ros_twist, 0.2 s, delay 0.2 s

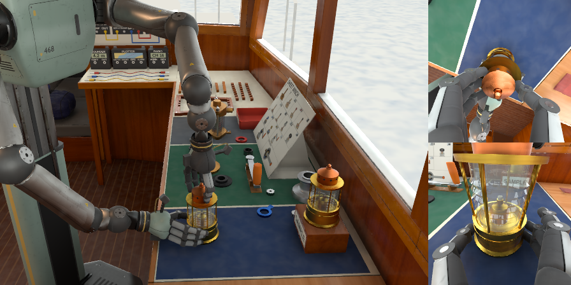R 573 -4 32, 75 61 -26, 65 -75 10, 86, tips 0 -53 146, 23 74 147, 0 51 146, -23 48 146. L 588 5 157, -2 2 -100, 80 -60 -3, 53, tips 0 34 145, 23 -30 146, 0 -37 147, -23 -30 146. Base. Camera 1066 -861 810, -40 80 -45, 89 45 0

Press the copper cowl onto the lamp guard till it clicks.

right_twist: {linear: {x: -0.008, y: -0.004, z: 0.006}, angular: {x: 0.00, y: 0.00, z: 0.00}}
right_gripper: {position: 0.089}
right_thumb: {thumb_x: 0.000, thumb_y: 0.000, thumb_z: 0.000}
right_index: {index_x: 0.000, index_y: 0.000, index_z: 0.000}
right_middle: {middle_x: 0.000, middle_y: 0.000, middle_z: 0.000}
right_ring: {ring_x: 0.000, ring_y: 0.013, ring_z: -0.007}
left_twist: {linear: {x: 0.004, y: 0.000, z: 0.013}, angular: {x: 0.00, y: 0.00, z: 0.00}}
left_gripper: {position: 0.056}
left_thumb: {thumb_x: 0.000, thumb_y: 0.000, thumb_z: 0.000}
left_index: {index_x: 0.000, index_y: 0.000, index_z: 0.000}
left_middle: {middle_x: 0.000, middle_y: 0.000, middle_z: 0.000}
left_ring: {ring_x: 0.000, ring_y: -0.011, ring_z: 0.001}
cmd_vel: {linear: {x: 0.000, y: 0.000}, angular: {z: 0.00}}
